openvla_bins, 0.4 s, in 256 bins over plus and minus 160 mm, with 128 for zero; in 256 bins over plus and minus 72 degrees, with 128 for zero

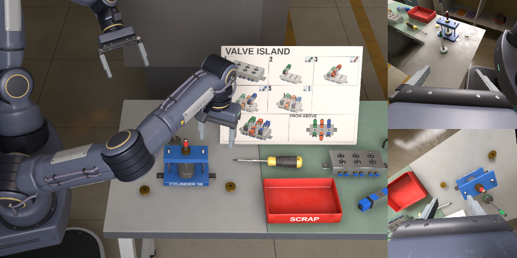R 62 25 1522, 1 74 68, -92 -27 30, 72. L -204 -187 1762, 35 94 -5, -91 32 -26, 110. Base. Camera 2037, 0 -73 -68

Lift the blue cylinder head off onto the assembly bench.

78 124 151 128 182 179 166 128 128 128 128 128 128 255 128 128 128
